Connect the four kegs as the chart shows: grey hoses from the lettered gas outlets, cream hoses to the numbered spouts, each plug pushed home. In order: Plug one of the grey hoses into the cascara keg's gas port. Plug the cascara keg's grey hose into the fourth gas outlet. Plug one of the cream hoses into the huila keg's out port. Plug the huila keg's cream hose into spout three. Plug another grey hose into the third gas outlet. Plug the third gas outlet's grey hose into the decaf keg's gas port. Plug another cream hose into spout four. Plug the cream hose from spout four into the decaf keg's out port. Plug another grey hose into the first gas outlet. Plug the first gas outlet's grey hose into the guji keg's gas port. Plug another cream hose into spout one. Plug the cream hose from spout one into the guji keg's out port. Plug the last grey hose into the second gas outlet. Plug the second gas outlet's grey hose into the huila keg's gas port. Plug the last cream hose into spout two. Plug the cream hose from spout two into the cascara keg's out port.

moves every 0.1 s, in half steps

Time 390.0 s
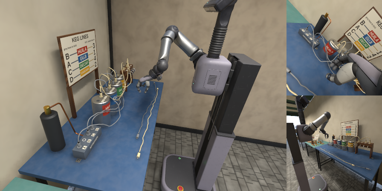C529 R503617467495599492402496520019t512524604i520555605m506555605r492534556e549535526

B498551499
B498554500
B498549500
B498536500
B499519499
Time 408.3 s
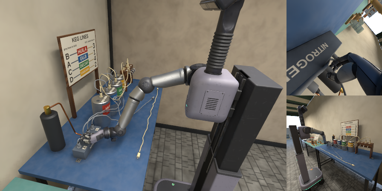C529 R423662413409510540460500408009t512527604i519550605m505546605r492536547e507594442

R502522504490500503500m499492496
R502528507486502505500
R501530508484502505500
R502534507486502502500
R502534504489502501500
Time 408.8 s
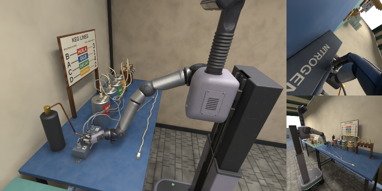C529 R423663414409509539460489409009t510528604i519550605m504547605r492536547e508599442

R502534504
R504534505
R502534507499500494500
R502528507499500494500
hold
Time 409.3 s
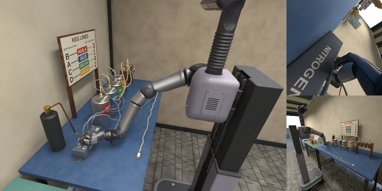C529 R423664415409509539460486410009t509529604i519551606m504549606r492536547e510601441

hold
hold
R501512498512500491500
R502500491521498489500
R500492490525498487500
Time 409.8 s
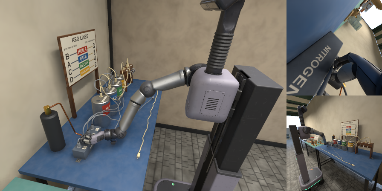C529 R423664414409510540460492409009t510528604i519551606m504548605r492536547e509600441

R500490493521498489500i499489496
R502490494516498492500t503513496i500493498m501495497r500500502
Rt501502499i500501499m501504499r500498505
Rt500494500i501506500m501510500r500499506
Rt500493500i500507500m501511501
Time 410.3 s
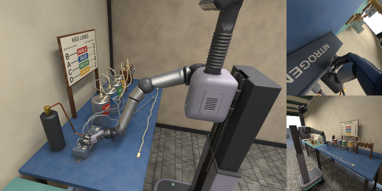C529 R424663414409510540460500408015t513525604i520554605m505550604r492535552e507594442

Rt499493500i500506500m501511501r500499504
Rt500497500i500505500m501510501r500499503
Rm501510501
hold
R509502492m501508502
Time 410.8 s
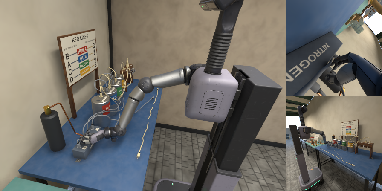C529 R424662414409510539460500408026t513520604i520560605m505557604r492534555e507594442

R520502487i501500500m501508502
R537492481i501499500
R552480475m502507501
R567458468i500498500e488446516
R574440466m501504501
